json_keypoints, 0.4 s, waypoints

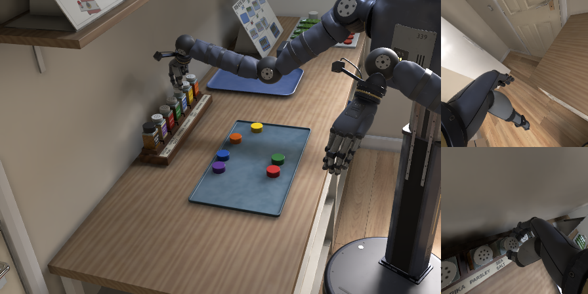R 337 -812 1024, 0 1 -100, -36 -93 -1, 29, tips 15 26 124, 25 71 125, 4 70 124, -10 43 56, -22 42 51. L 565 84 1205, 0 0 -100, -100 0 0, 96, tips 15 12 123, 21 -106 124, 4 -106 125, -13 -107 122, -28 -104 102. Base. Camera 1422 618 1882, -56 -63 -54, -71 70 -7
{"right": {"points": [337.1, -812.6, 1143.9, 346.0, -788.9, 1024.1, 328.2, -835.0, 1023.8], "thumb": [14.7, 25.9, 123.9], "index": [24.8, 70.6, 125.2], "middle": [4.0, 70.0, 124.5], "ring": [-10.4, 42.8, 56.0], "little": [-22.0, 42.0, 51.1]}, "left": {"points": [565.1, 83.7, 1325.2, 507.0, 83.6, 1205.3, 623.0, 83.7, 1205.2], "thumb": [15.1, 12.0, 123.1], "index": [21.1, -105.7, 124.2], "middle": [4.0, -106.2, 125.3], "ring": [-12.5, -106.9, 121.5], "little": [-28.1, -104.4, 102.2]}, "base": [0.0, 0.0, 0.000]}

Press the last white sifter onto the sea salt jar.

{"right": {"points": [334.0, -816.6, 1140.6, 340.5, -800.8, 1020.7, 328.2, -832.6, 1020.6], "thumb": [20.2, 68.4, 103.6], "index": [20.9, 45.9, 116.4], "middle": [4.9, 49.2, 115.7], "ring": [-10.6, 43.1, 55.7], "little": [-21.3, 41.1, 50.8]}, "left": {"points": [565.5, 84.2, 1325.0, 507.3, 84.0, 1205.1, 623.3, 84.2, 1204.9]}, "base": [0.0, -0.1, 0.000]}
